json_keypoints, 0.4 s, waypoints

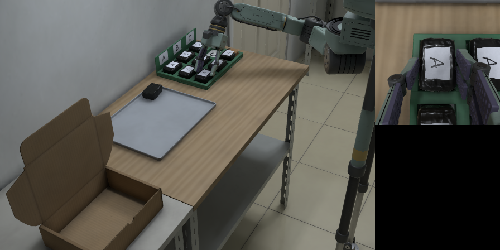R 746 -31 48, 3 57 -82, 100 -5 0, 51. Base. Camera -66 1415 999, 43 -68 -59, -86 -50 -5
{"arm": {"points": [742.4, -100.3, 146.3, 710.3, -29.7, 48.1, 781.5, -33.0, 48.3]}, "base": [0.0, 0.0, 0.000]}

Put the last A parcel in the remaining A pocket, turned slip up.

{"arm": {"points": [741.7, -100.5, 144.8, 702.5, -29.6, 46.5, 787.7, -33.5, 46.7]}}
